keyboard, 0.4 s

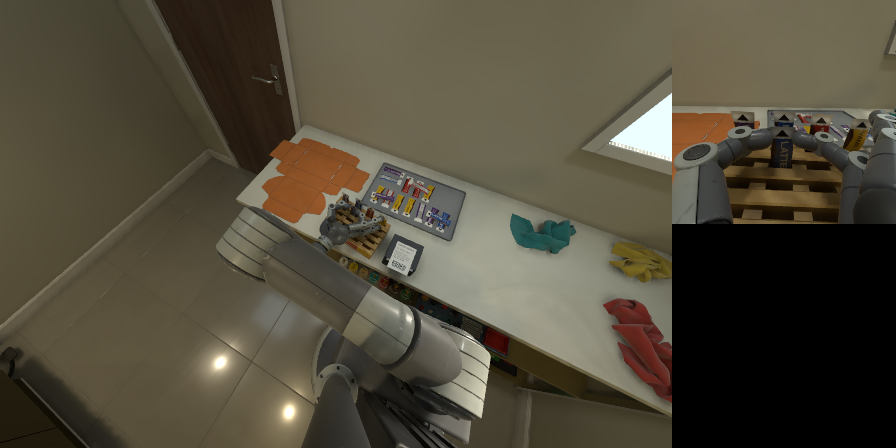R 71 722 485, 59 1 80, 80 -1 -59, 23, tips 0 -26 157, 30 113 166, 0 21 160, -30 113 166. Base. Camera 1658, 0 87 50, 100 0 0

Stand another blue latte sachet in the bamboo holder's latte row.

> a8 r37 s10 z11 thumb 0 -5 1 index 0 3 -2 middle 0 9 1 ring 0 3 -2
